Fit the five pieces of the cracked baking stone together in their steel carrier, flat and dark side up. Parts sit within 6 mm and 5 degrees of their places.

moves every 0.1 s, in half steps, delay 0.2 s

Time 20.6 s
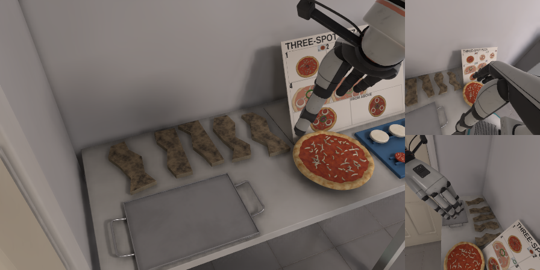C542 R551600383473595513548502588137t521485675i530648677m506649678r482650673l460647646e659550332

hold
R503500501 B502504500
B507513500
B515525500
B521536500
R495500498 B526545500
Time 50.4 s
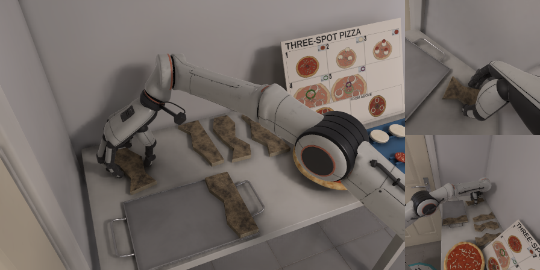C542 R448674411498600499407498464059t521526677i534604678m509609678r486557594l470555584e555606358

Rt500499500i500496500
Rt500499500i500499500
Rt501511498i499496499m500495499r500500498l500500499
Rt502524495i499491498m500490498r500500496l501501496
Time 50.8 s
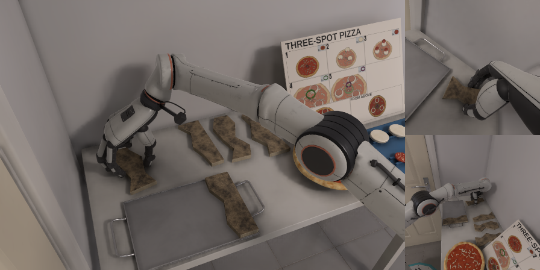C542 R448674411499600499407498464057t521527677i534599678m509610678r486557594l470555584e555606358

R501498497t502532493i498487497m500487497r500500496
R501488497r500500496l501501496
R501478497t502530493i498485497m499486497r500500496l501501497
R507460495r500500496l501501497
R513450490500502500500i499484496r500501496l500501497
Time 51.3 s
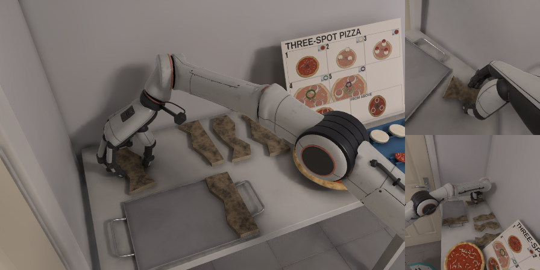C542 R448674410499600499407498464052t522531676i533599678m509608677r486557590l470556580e555606358

R527450478500504500500r500501496l500501497
R541462468500504500500
R548472460500504500500r499501496l500501497
R557484454500506500500
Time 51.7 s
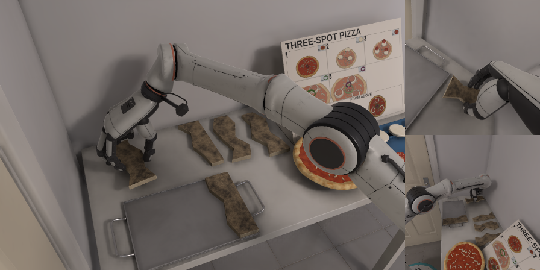C542 R451666408499600499406498466051t522531676i534598678m509608678r486558584l470558576e558597355

R565492449500506500500
R573494441500508500500r500502498
R579496436499508498500
R582496433499508498500
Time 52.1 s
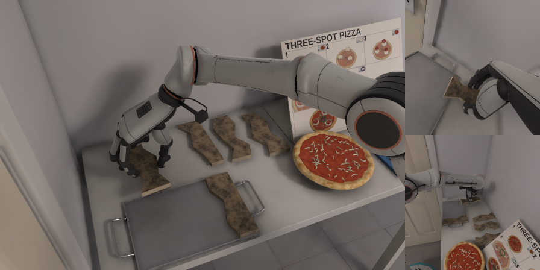C542 R462662399498600500405498470051t522531676i534598678m509608678r486558581l469559573e569577346

R580498433499508498500
R580500433498508496500
R578506437498508496500
R566514446499506498500
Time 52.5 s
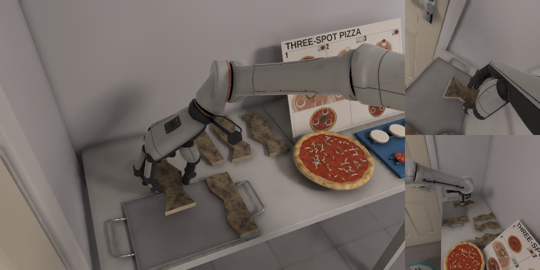C542 R479662385497600500403497477051t522531676i534598678m509608678r486560580l469559573e583561332

R550522459499504498500
R529520477
R511512491
R502504499499500498500
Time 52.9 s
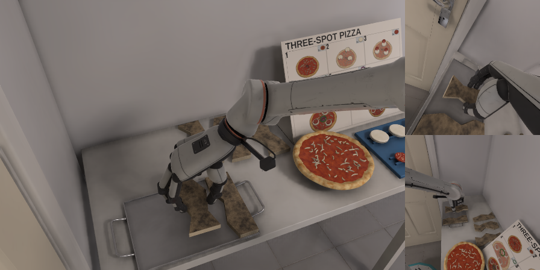C542 R493666373497600500402497482051t522531676i534598678m509608678r486560580l469559573e594555322

R502502499
R502500499
hold
hold
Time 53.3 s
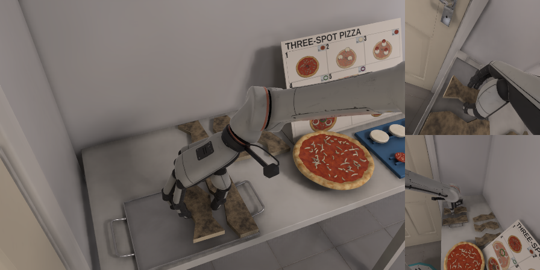C542 R495668372498600500402498483051t522531676i534598678m509608678r486560580l469559573e594555322

hold
R506498493505498502500
R508500488508496503500
R509502485510496502500
R507508491508498503500
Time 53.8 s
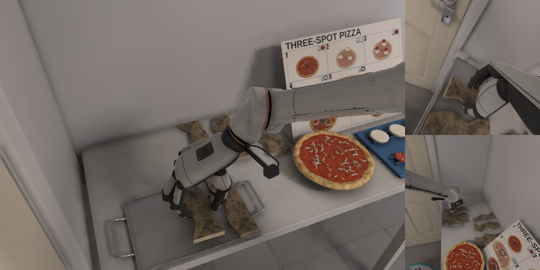C542 R495668372498600501402498482051t522531676i534598678m509608678r486560580l469559573e595554322

R504512494505498502500
R504512498
R503508497
R505502496498500501500
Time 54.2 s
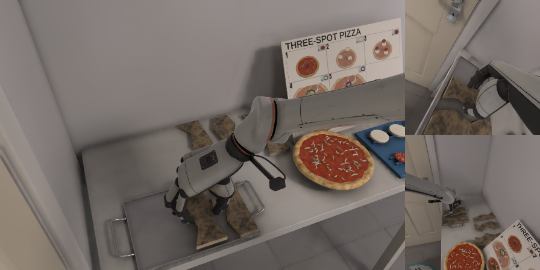C542 R496671370496600507402498479051t522531676i534598678m509608678r486560580l469559573e596554320

R503500497
R502502499496500500500
R501504502493500499500
R501504502492500497500t500522495i498489497m500489497r500501499
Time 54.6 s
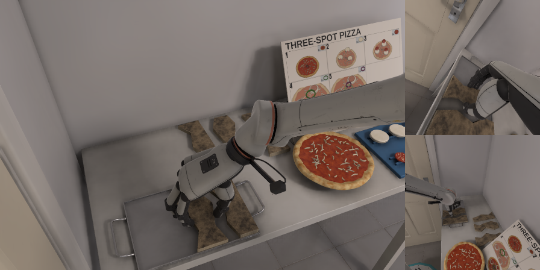C542 R496672369496600506402497479051t522531676i534598678m509608678r486560580l469559573e596554320

R501502502t500508499i499496499m500496499
Rt500499500i500501500m500501500r500499500
Rt500499500m500501500r500499500
Rt500499500i500502500m500502500
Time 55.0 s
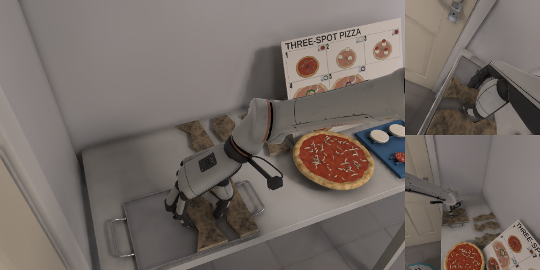C542 R496673369498600501402498479052t522530677i534599678m509608678r486561579l469559573e594555322

Rt500498500i500502500m500502500
Rt500494500i500507500m500506500r500500502l500499502
Rt500491500i500510500m500506500r500499502l500498505
Rt500491500m500503500r500498508
Rt500493500m500499500l501498508
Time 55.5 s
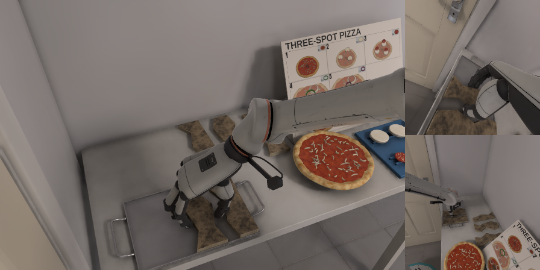C542 R496673369498600501402498479063t522526677i534605678m509614678r486559581l469558574e594555322

Rm500497500
Rm500496500r500500503l501499505
Rr500500503
Rt500498500m500499500r500500503l501500502
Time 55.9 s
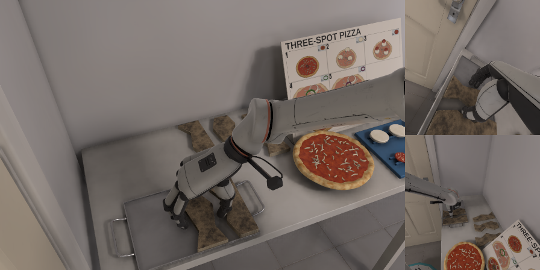C542 R496673369498600501402498479071t521520676i534611678m509613678r486557589l470556583e594555322

Rr500500503
Rt500499500r499500503
hold
R499498498t499500500r500500501
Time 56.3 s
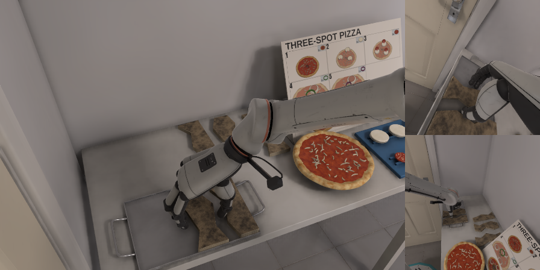C542 R496674369498600501402498479071t521520676i534611678m509612678r486557592l470555585e594555322

R497496497501500497500
R494490496502500490500t500501500
R495486498504500483500t500502500
R495486498504500479500
R499490498504500483500
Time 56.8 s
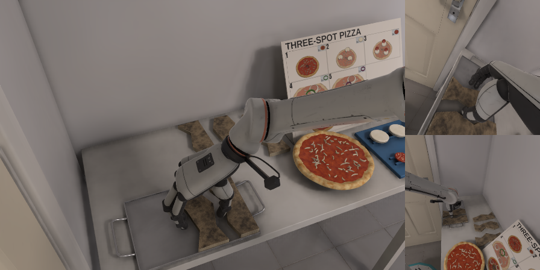C542 R495672369503600502402504480071t521520676i534611678m509612678r486557594l470556585e592555322

R509494496502500490500
R523496499
R535496505
R537496510
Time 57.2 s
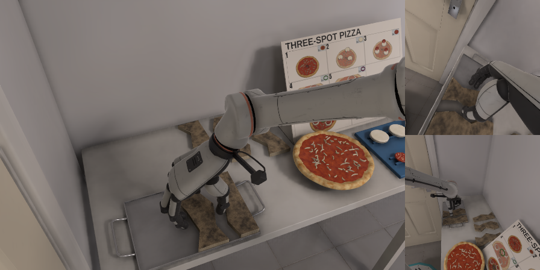C542 R496671369514599504403514480069t521521676i534611678m509612678r486557594l470556585e591555322

R535500511m500498500
R528500510m500497500
R518500506
R510500504m500496499
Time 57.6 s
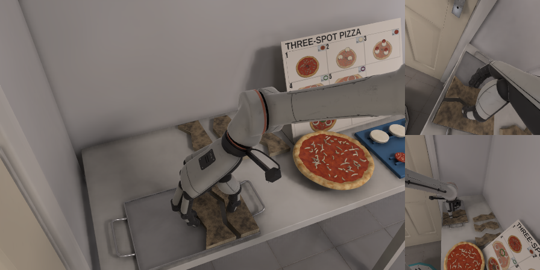C542 R503671370513599504403514480071t521521676i534611678m509614678r486557594l470556585e595554320

Rm500495499
hold
hold
Rm500495499
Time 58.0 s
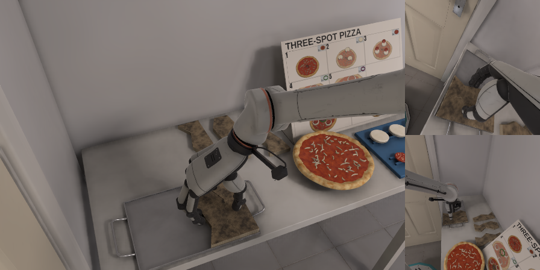C542 R505671371513599504403514480070t521521676i534611678m509613678r486557594l470556585e596554320

R502492499
R498478496
R498472501501502502500t500505500i500495500m499500500
R499478507501506502500m500503501
R506484524501516502500t500505500i500495500
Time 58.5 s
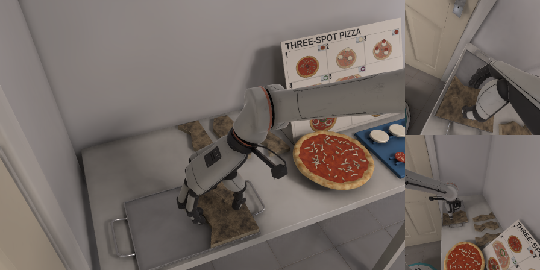C542 R505669371513599504403514480068t521521676i534611678m509610677r486557594l470556585e596554320

R511482545502532506500t500504500i500497500
R516484563503544507500t501505499i499497499m500496499r500500499l500500499
R519490577504552509500t500501500i500499500m500497500r499500500l500499500
R520496583504558509500m500495500l500499500
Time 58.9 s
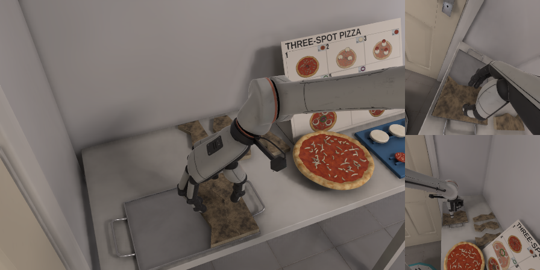C542 R506665376512599504401512493061t521527676i534605678m509612678r486557594l470556585e599553318

R523498586502560510500t500499501m500496501r500500501l500500501
R522500584504558509500t500504500i500498500m500498500r501500500l500501500
R520500583504556509500t501514498i499493499m500494498r500501496l501501497
R518498579503554507500t500499500i500501500m500498500r499500500l501500500
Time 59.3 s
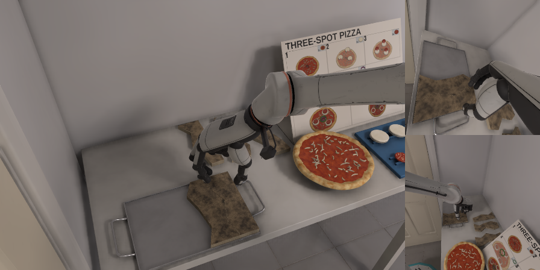C542 R510664394506600500406505534057t521528677i534605678m509607678r486557594l470555585e601552319

R516498574502550504500i500503500r500500501
R515498567503546501500
R514500564504544500500
R513500562504544500500
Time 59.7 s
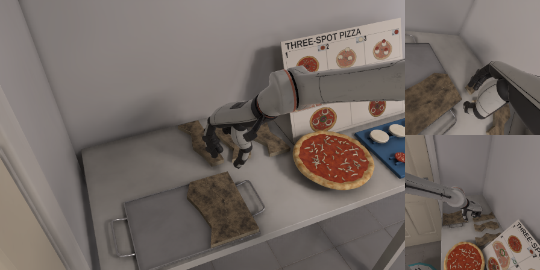C542 R513664411500600498427501569052t521531676i534603678m509604678r486557593l470555585e600553322

R514498564502546499500
R515498572501552497500
R516498574503558497500
R512498558506558498500
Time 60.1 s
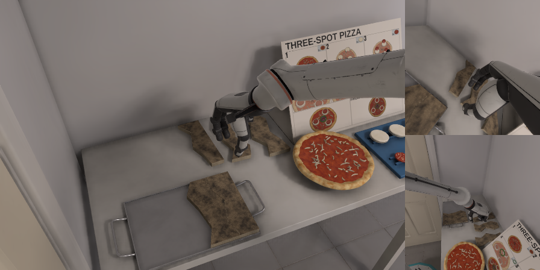C542 R516664425499600498454501589055t521528677i534605678m509604678r486557594l470555585e596555327

R507498538506560498500
R504498516506560500500
R501498502510558502500
R500498496516558506500
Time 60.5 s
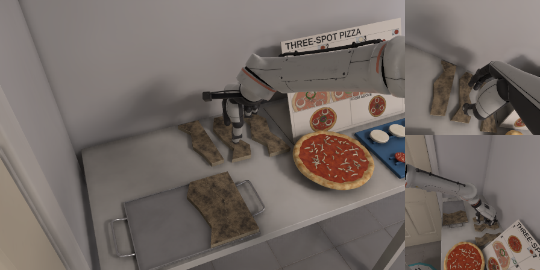C542 R519664438498600500503500600055t521528677i534605678m509604678r486557594l470555585e587560334

R502500495519558509500
R501500493520558511500
R503502492519558514500
R503502492519558518500
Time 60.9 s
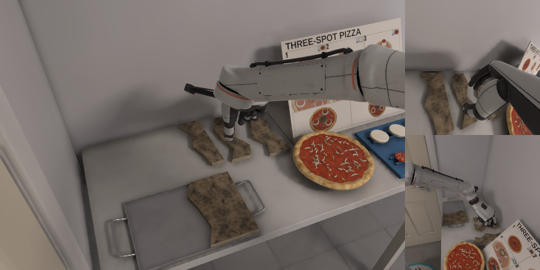C542 R519664438494599513546492589055t521528677i534605678m509604678r486557594l470555585e581563334

R501504493516556522500
R501508493514554522500
R502516495511548521500
R503514497509534516500
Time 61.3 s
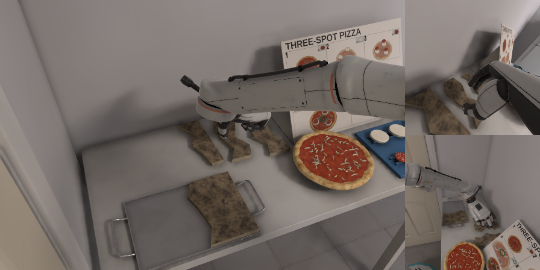C542 R519664438488595528576491564055t521528677i534605678m509604678r486557594l470555585e577565335

R503510497504520509500
R503506497502510504500
hold
R499500498500500500500
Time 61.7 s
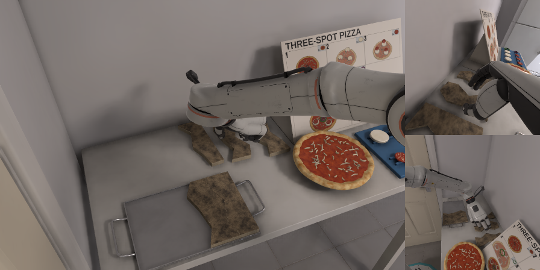C542 R519667438485591538591498540055t521528677i534605678m509604678r486557594l470555585e573568337

hold
R502498499
hold
hold
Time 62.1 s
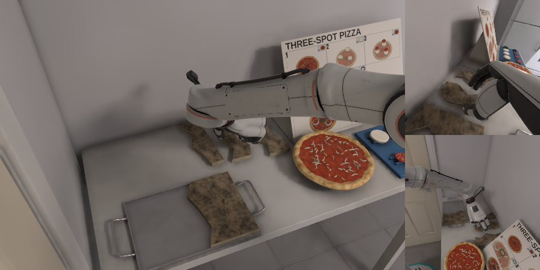C542 R519667438486591538592498539055t521528677i534605678m509604678r486557594l470555585e573569337

Rt500501500
R498500501495500498500i500499500
R493500505484500494500
R491502508476500490500
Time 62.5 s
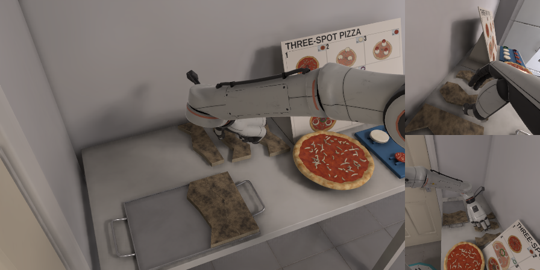C542 R519667438486592538592498539055t521529677i534605678m509604678r486557594l470555585e573569337

R491504508474500489500
R491504510476500489500
R492504508476500489500
R494506507471502488500
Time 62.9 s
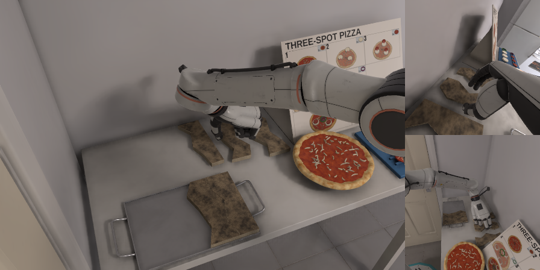C542 R517669439493597521592498539054t521529677i534604678m509604678r486557594l470555585e569575343

R499508507471502488500
R500510504484500494500
R500510500
R501508497
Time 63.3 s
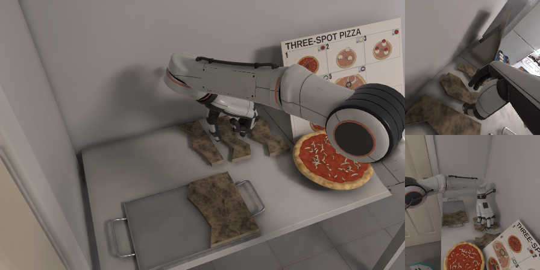C542 R516671439502600500592498538054t521529677i534604678m509604678r486557594l470555585e562589352

R503510497
R501510497
R502508499
R502510499
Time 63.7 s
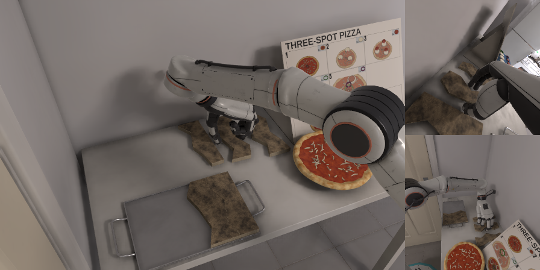C542 R516673439501600501592498539054t521529677i534604678m509604678r486557594l470555585e561589352

R502510499
R502498499
hold
hold
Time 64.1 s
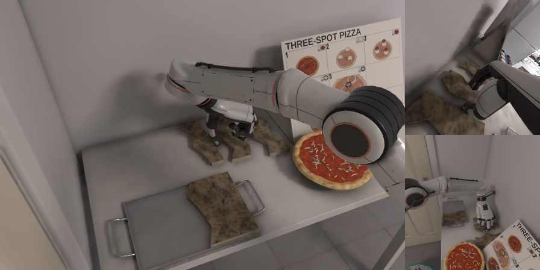C542 R516674439501600501592499539054t521530677i534604678m509604678r486557594l470555585e561589352

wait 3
Rm500499500
Rt500505500i500496500m500494500
hold
Ri500501500m500499499
Rt500504500
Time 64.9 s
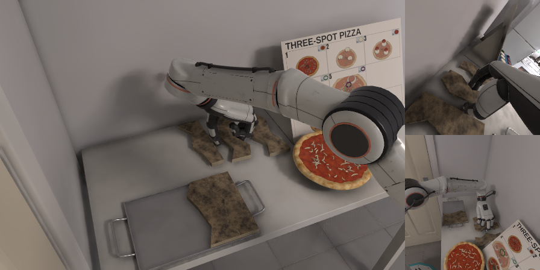C542 R516674439501600501592498539049t521532677i534602678m509602678r486557594l470555585e561589352

Rt500504500m500502500
Rt500504500
Rt500501500
Rt500508498i500496500m500496499r500500498l500500498
Rt501518495i499491498m499491497r500500496l500500496
Rt502528492i499486498m499487496r500500496l501500496
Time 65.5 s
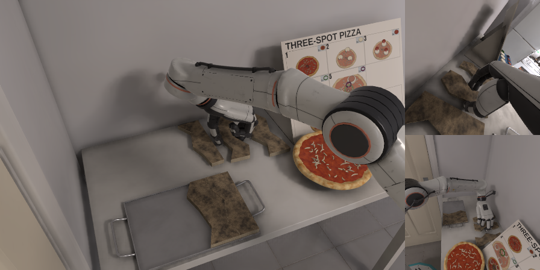C542 R516674439501600501592498539046t521536677i534604678m509602678r486557594l470555585e561589352

Ri499488497m499487495r500500496l501501496
Rt502527492i499487497m500486496r500500496l501501496
R501492497i499486497r500500496
R501482497r499501496l500501497
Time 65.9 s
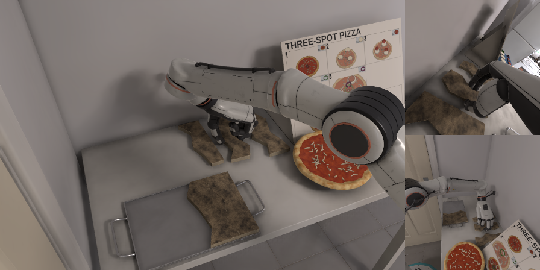C542 R516674439501600501592498539040t521539676i533601678m509600677r486557589l470556580e561589352

R501466497500498500500r499501496l500501497
R498452496500494500500
R492448486500482500500i499487497r500501497l500501497
R487454475500468500500
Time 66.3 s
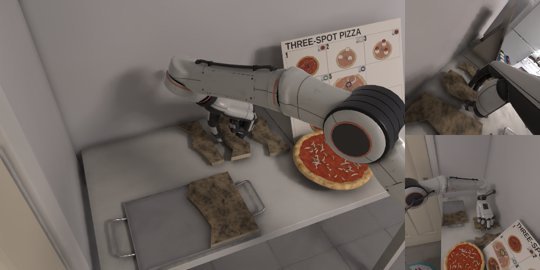C542 R516670439501600501592498540040t521539676i533600678m509599677r486558583l470557575e562587351

R483468464498454501500
R480484458498446501500r500502498l500501499
R477494456500444500500
R477496456501442502500
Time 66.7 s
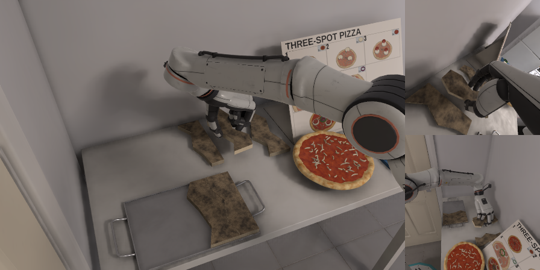C542 R513663434501600500577499563040t521539676i534600678m510599677r486559581l469558573e568575342

R478496457499442503500
R479494457499444503500
R479494457501444502500
R478496457501442502500
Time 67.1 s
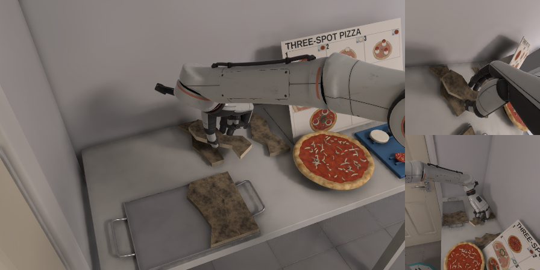C542 R508663425501600500548500588040t521539676i534600678m510599677r486560580l469559572e574567334

R477496456499442503500
R478496457499442503500
R478494457499442503500
R478494459499442503500
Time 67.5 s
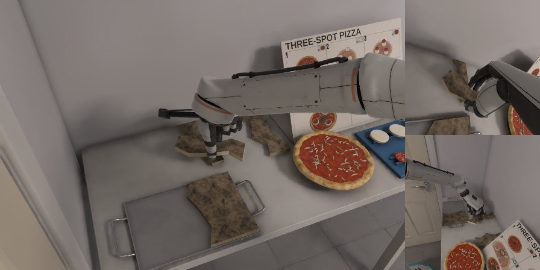C542 R503663416501600500506500600040t521539676i534600678m510599677r486560580l469559572e583560326

R478496459497442503500
R480496458497444503500
R479494461497446503500
R482494467499452503500
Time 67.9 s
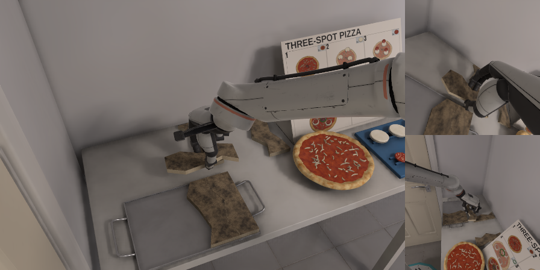C542 R498663407502600500463501593040t521539676i534600678m510599677r486560580l469559572e590556322

R485496469499456503500
R486496471497458503500
R484496472497458503500
R484496472497460503500
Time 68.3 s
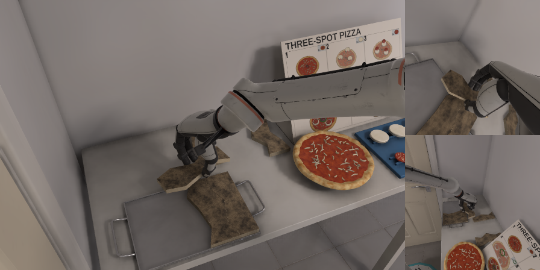C542 R493662399502600500431501572040t521539676i534600678m510599677r486560580l469559572e593555321

R485496469497460503500
R483494470497458503500
R482494468497454503500
R478496464497448503500
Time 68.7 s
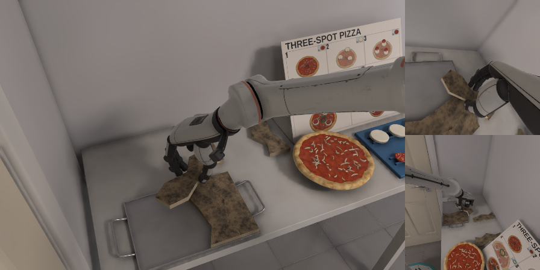C542 R490662392501600500412501547040t521539676i534600678m510599677r486560580l469559572e593555322

R476496458497442503500
R476496458497442503500
R478498457495442504500
R478502457494442502500
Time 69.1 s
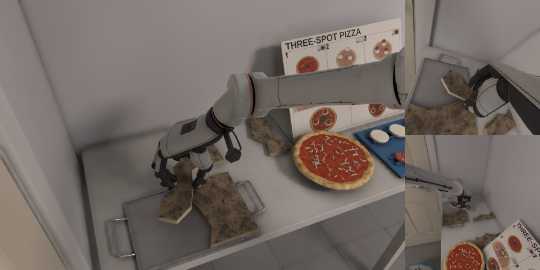C542 R485662385500600500400500510040t521539676i534600678m510599677r486560580l469559572e590556325

R479510465496450502500
R484520472496462502500
R491520480496476502500
R496514491496488502500
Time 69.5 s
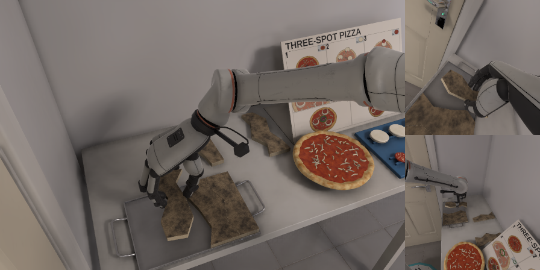C542 R480664376500600500405500468040t521539676i534600678m510599677r486560580l469559572e583561330

R501506497
R502502499
hold
hold
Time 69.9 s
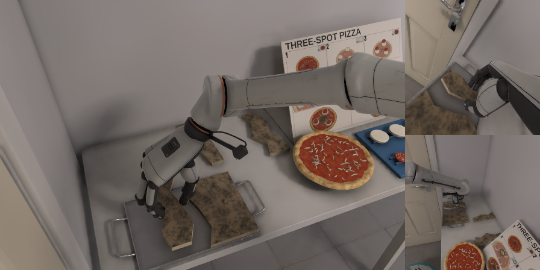C542 R478668373499600499410499457040t521539676i534600678m510599677r486560580l469559572e580563333

hold
R507498497501498502500
R512500493503498503500
R513504490505498502500
R511508491
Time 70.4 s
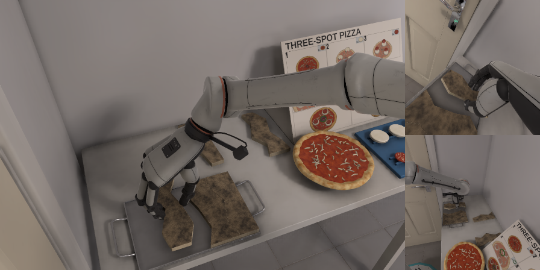C542 R479668373499600499410498457040t521539676i534600678m510599677r486560580l469559572e580563332

R507514495
R504512498t503527492r499501499
R503508497
R504502494
